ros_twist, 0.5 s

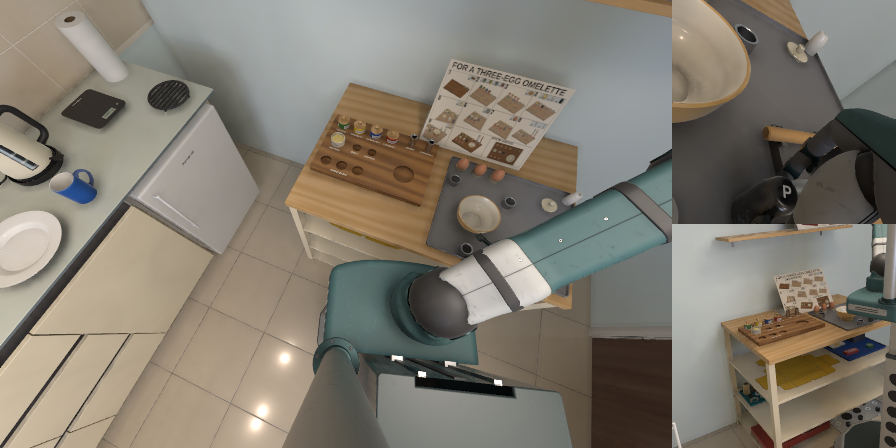R 273 -333 908, 0 0 -100, 51 -86 0, 16, tips 15 25 124, 16 68 125, 7 44 68. Base. Camera -2 178 1727, 39 4 -92, 10 -100 0

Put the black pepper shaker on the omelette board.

twist: {linear: {x: 0.019, y: 0.008, z: 0.110}, angular: {x: 0.00, y: 0.00, z: 0.05}}
gripper: {position: 0.001}
thumb: {thumb_x: 0.000, thumb_y: 0.000, thumb_z: 0.000}
index: {index_x: 0.000, index_y: 0.000, index_z: 0.000}
middle: {middle_x: 0.000, middle_y: 0.000, middle_z: -0.007}
cmd_vel: {linear: {x: 0.000, y: 0.000}, angular: {z: 0.000}}
